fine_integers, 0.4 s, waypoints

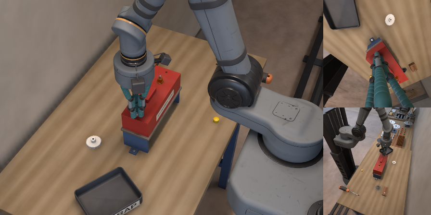R 470 -10 148, 0 0 -100, 99 11 0, 8. Base. Camera 70 694 1059, 28 -61 -74, -91 -42 0
46996,-1045,14753,20983,23325,-1,769,0,0,0

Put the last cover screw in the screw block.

46896,-1091,14960,11945,28992,2,519,0,5,1
